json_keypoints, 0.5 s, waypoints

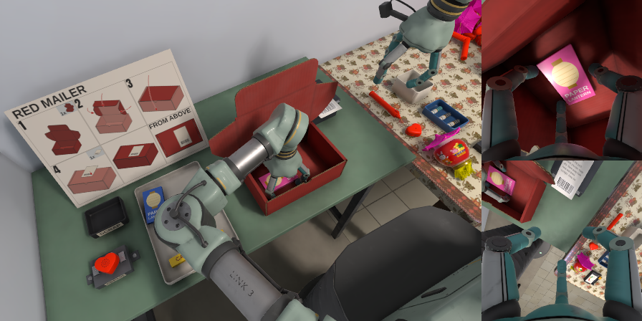R 487 -215 252, 15 15 -98, 5 -99 -15, 74, tips 0 -45 146, 39 23 146, -39 23 146. L 476 80 17, 1 0 -100, 100 1 1, 85, tips 0 55 147, 42 -26 147, -41 -25 146. Base. Camera 163 302 707, 52 -19 -83, -45 -89 -8
{"right": {"points": [469.5, -233.2, 369.1, 484.9, -168.5, 258.8, 489.7, -261.0, 245.0], "thumb": [0.0, -44.8, 146.3], "index": [38.7, 22.6, 146.5], "middle": [-38.7, 22.6, 146.5]}, "left": {"points": [475.4, 79.8, 137.5, 528.6, 80.8, 17.7, 423.5, 79.8, 17.2], "thumb": [0.0, 54.8, 146.6], "index": [41.6, -25.6, 146.5], "middle": [-41.0, -25.2, 146.3]}, "base": [0.0, 0.0, 0.000]}

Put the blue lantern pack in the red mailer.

{"right": {"points": [469.7, -233.0, 369.0, 485.1, -168.3, 258.6, 489.9, -261.2, 244.9], "thumb": [0.0, -44.5, 146.4], "index": [38.8, 23.0, 146.6], "middle": [-38.8, 23.0, 146.6]}, "left": {"points": [474.0, 105.1, 232.2, 527.7, 105.0, 112.4, 421.4, 106.3, 111.9], "thumb": [0.0, 51.2, 146.7], "index": [43.9, -26.5, 146.5], "middle": [-44.6, -25.4, 146.4]}, "base": [-0.1, 0.1, 0.000]}
